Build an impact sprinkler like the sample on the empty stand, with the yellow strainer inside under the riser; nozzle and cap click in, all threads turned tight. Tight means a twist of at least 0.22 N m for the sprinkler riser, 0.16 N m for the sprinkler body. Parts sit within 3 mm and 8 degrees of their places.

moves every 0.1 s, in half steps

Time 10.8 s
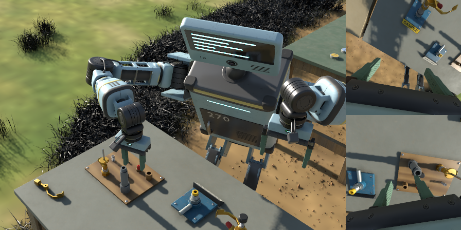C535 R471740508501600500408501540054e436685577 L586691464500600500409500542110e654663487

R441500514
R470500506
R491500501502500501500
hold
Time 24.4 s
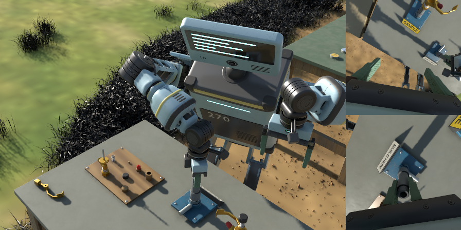C535 R527746494500600501501501400024e475663545 L586691464500600500409500542110e654663487

R500498500497542501500
hold
hold
hold
R500498500497500501513
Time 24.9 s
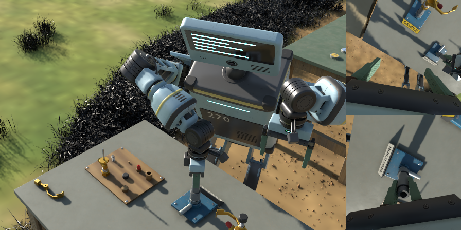C535 R527746494500600501490501400024e476662545 L586691464500600500409500542110e654663487

hold
hold
R498502499500498500500
R498502499500476500500
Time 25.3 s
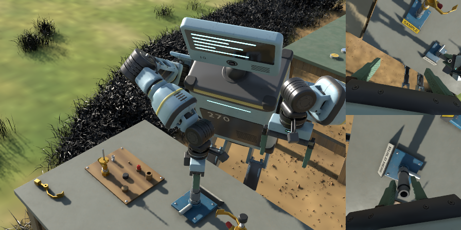C535 R527746494500600500491500400037e476662545 L586691464500600500409500542110e654663487

R500500500500436500500
R500500500500406500500
R498500499500396500500e485524494
R500500500499396502500
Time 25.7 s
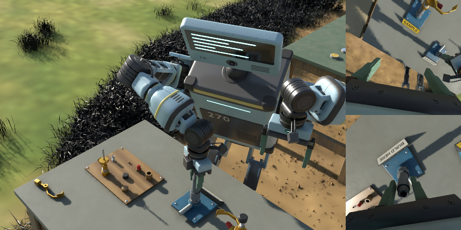C535 R527746494500600500550500413037e473666544 L586691464500600500409501542110e654663487

R500500500499396502500
R500502500500396500500
R500500500500396500500
R500500500499396502500
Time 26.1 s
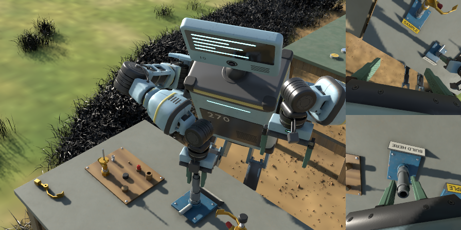C535 R527746494500600500597500474037e469672543 L586691464500600500409500542110e654663487

R500500500499398502500e493518495
R500500500502398501500
R500500500500396500500
R500502500500396500500
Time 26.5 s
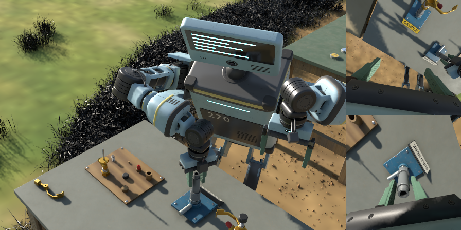C535 R527746494500600500587500550037e467677542 L586691464500600500409500542110e654663487

R498500499499396502500e494514498
R500500500499396502500
R500500500500396500500
R500502500502396501500
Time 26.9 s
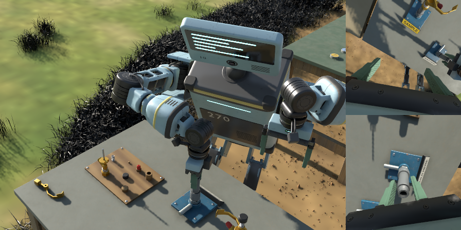C535 R527746494500600500526500597037e466681541 L586691464500600500409500542110e654663487

R500500500502396501500e497516497
R500500500500396500500
R500498500500396500500
R500500500499396502500e499512497
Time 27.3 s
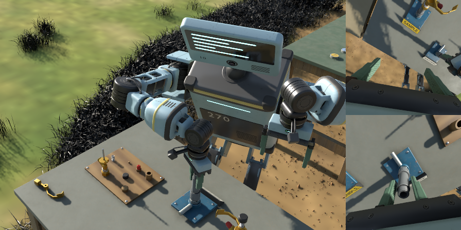C535 R527746494500600500450500587037e465685541 L586691464500600500409500542110e654663487

R501500498499396502500
R500500500500396500500
R500500500502396501500
R500502500501396503500e498508499
